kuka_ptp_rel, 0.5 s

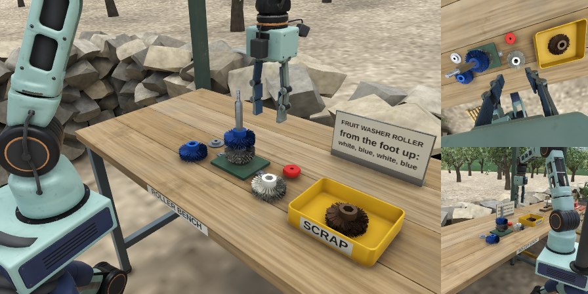R joints 38 21 -3 84 1 76 -29, 415 -325 233, 0 1 -100, -22 -98 -1, 58. Torso joints 249. Base. Camera -227 -634 523, 72 51 -48, 55 -83 -5

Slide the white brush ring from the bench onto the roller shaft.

PTP_REL {A1 0.37, A2 5.43, A3 -0.28, A4 10.21, A5 0.61, A6 -15.62, A7 -1.12}
